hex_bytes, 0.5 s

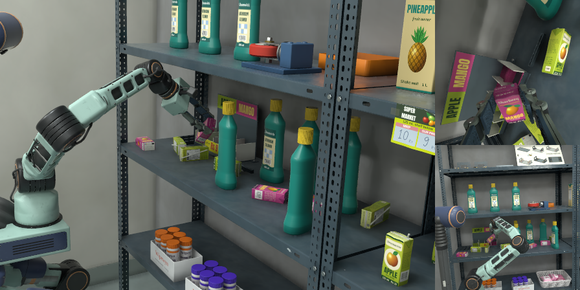R -23 384 1749, 61 62 49, -10 68 -73, 45. Base. Camera 532, 1 25 97, 100 -3 0

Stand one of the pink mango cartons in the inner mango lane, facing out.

7F95B39469119B33F6B13800800800
